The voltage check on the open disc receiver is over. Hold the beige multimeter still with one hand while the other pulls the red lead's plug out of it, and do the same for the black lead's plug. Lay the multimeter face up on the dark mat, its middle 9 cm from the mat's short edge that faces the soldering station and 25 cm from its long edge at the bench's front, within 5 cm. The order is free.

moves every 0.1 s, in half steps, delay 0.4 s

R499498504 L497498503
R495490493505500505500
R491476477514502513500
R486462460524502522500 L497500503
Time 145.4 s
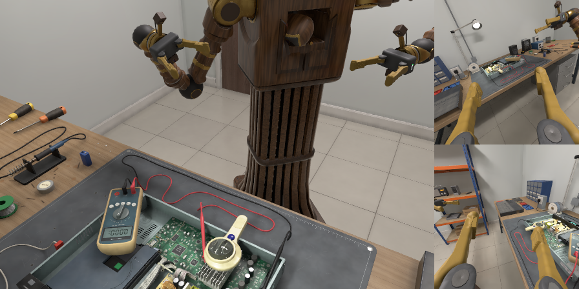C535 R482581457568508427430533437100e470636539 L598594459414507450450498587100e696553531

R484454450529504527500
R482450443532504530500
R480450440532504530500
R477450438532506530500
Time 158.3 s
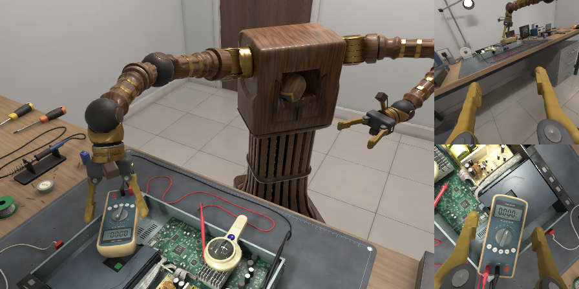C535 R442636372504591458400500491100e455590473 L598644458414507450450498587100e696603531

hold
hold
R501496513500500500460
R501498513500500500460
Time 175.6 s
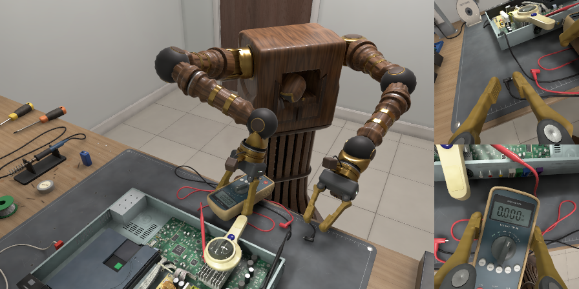C535 R504652402467591474439501579088e467584467 L553651382441549436426500568024e628608479

R369486509500488500500e436526539 L520464539
R365494508502488500500e438536540
R365496510502488500500e444538539
R365496510500488500500e449548538 L495500513
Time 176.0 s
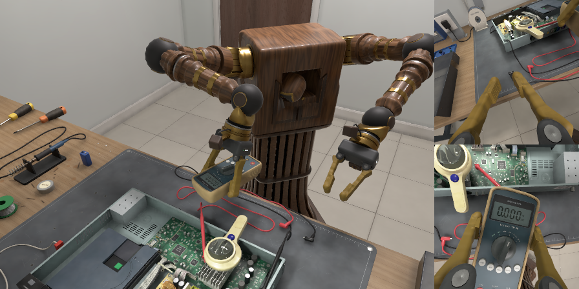C535 R494639402468591472436501576088e459580473 L564637392441548435426500567024e640586485

R363496511500488500500e453552537
R363494511500488500500 L495498513498498500500
R363494511500488500500
R365494510500488500500
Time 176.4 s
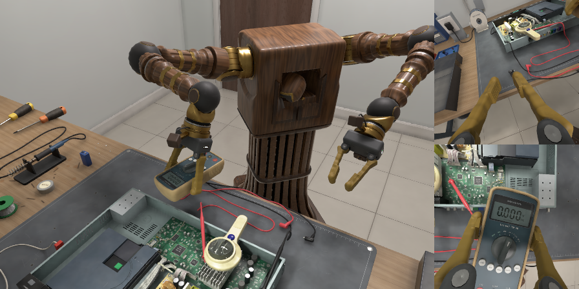C535 R471638403471591470430501571088e445586484 L566634394441549436426500568024e644582488

R365494510500488502500 L495500513
R365494510500488502500
R366494512500488502500
R366498512500488500500
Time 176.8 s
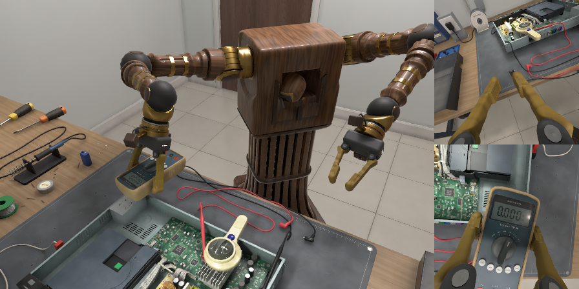C535 R447638404474591468424501565088e435596494 L566633394441549435426500567024e644580488

R377512510500488500500
R392532509500490500500
R420556509500492502500
R445574507
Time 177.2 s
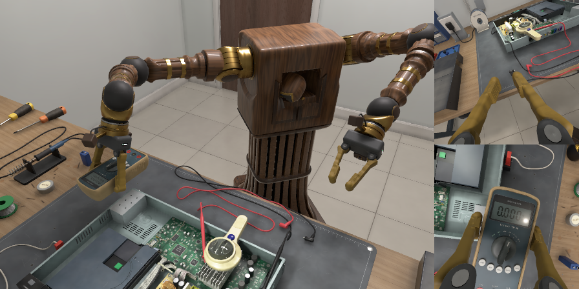C535 R424638405476591466420501559088e430602501 L567633394441549435426500567024e643580488

R470576506
R482570506500498500500
R494552507
R499540506498500500511
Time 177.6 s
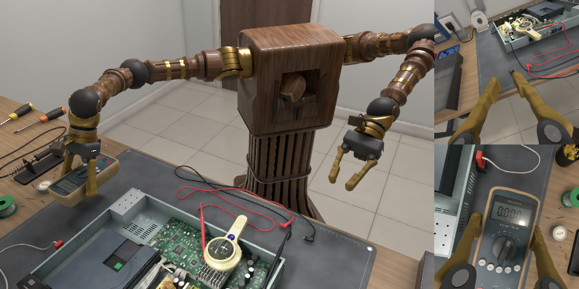C535 R406645406478591465416501554088e429605503 L567633394441549435426500567024e644580488

R503522505
hold
hold
hold
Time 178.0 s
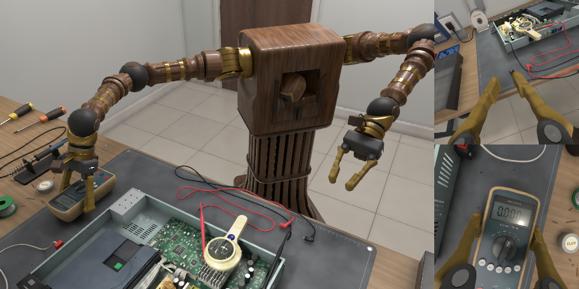C535 R402658406478591465416500554088e429608503 L567633394441549435426500567024e644580488

hold
hold
hold
hold
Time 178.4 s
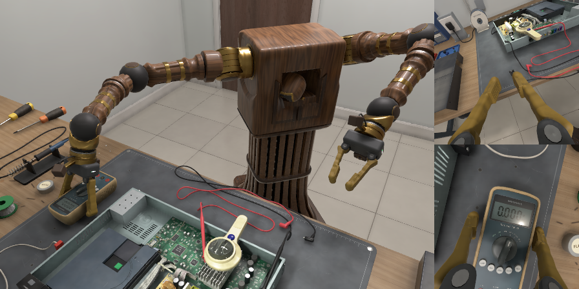C535 R402660406478591464416501554100e429609503 L567633394441549435426500567024e644580488

R503496505 L495498515
hold
hold
R501498506
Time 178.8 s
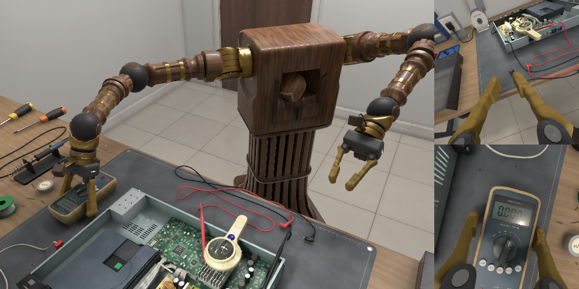C535 R402660406478591464416501554100e429609503 L567633394441549435426500567024e644580488

hold
hold
R504472509
R505444513
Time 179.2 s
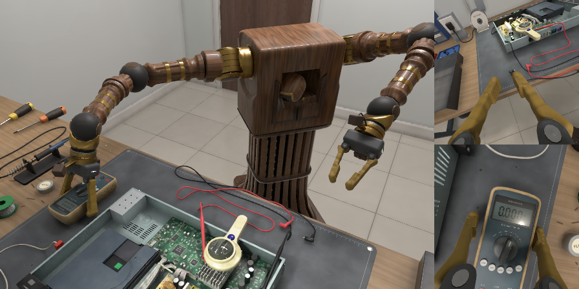C535 R402660406478591464416501554100e429609503 L567633394441549435426500567024e643580489

R510414519
R514400528
R522392540
R528390549
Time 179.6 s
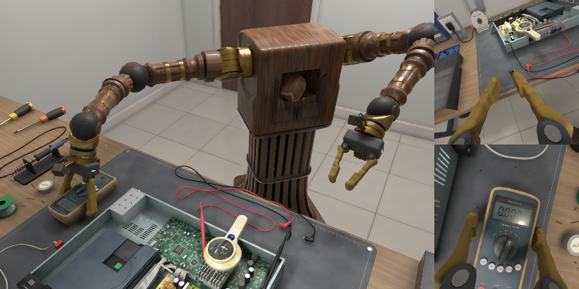C535 R402658406478591464416501554100e429609503 L567633394441549435426500567024e643580489

R528402549
R524422542
R514452528
hold
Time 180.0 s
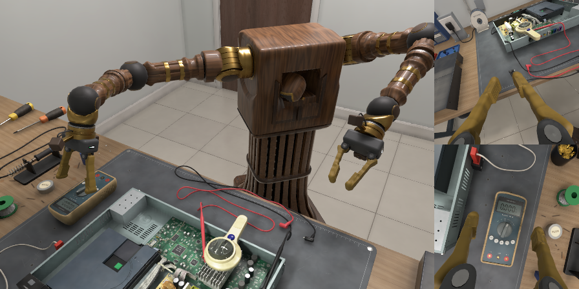C535 R405641410478590464416501554100e428608506 L567633394441549435426500567024e643580488

hold
hold
hold
hold
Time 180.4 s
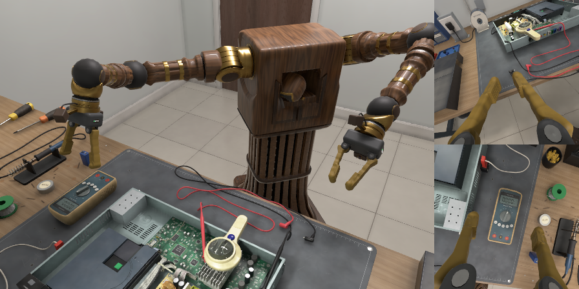C535 R409629416478590464416501554100e427609508 L567633394441549435426500567024e643580488

hold
hold
hold
hold
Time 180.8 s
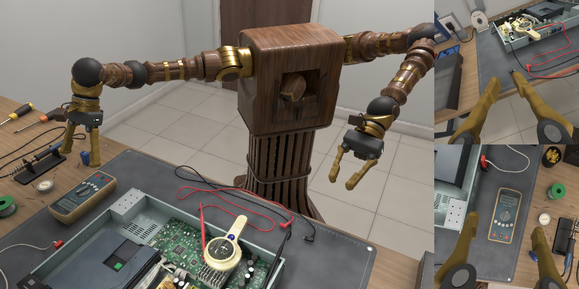C535 R409628416478591464416501554100e427609508 L567633394441549435426500567024e643580489

hold
hold
hold
hold
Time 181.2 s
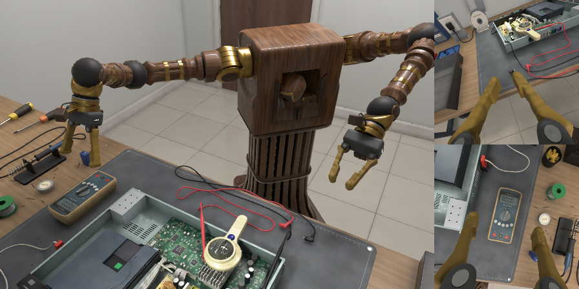C535 R409628416478591464416501554100e427609508 L567633394441549435426500567024e643580489

hold
hold
hold
hold
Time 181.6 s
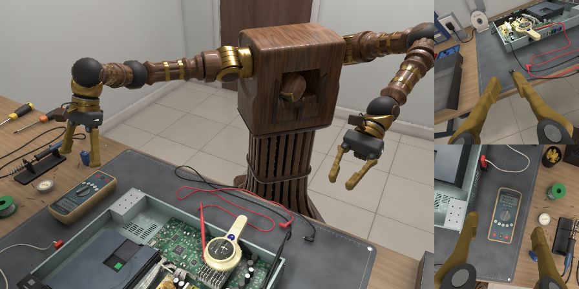C535 R409628416478591464416501554100e427609508 L567633394441549435426500567024e643580489

hold
hold
hold
hold
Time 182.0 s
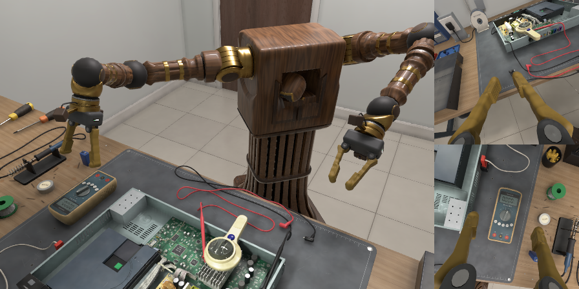C535 R409628416478591464416501554100e427609508 L567633394441549435426500567024e643580489

done
